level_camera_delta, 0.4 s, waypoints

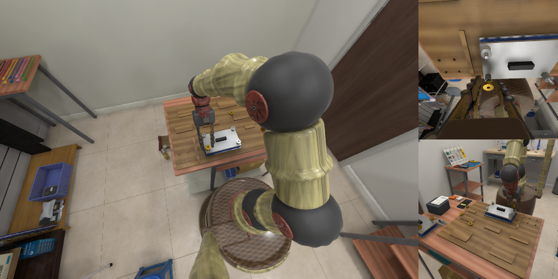R -7 656 326, 11 88 -46, 97 2 25, 35. Camera 756, 0 88 47, 100 0 0

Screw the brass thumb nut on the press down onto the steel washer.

R504492486551496513500
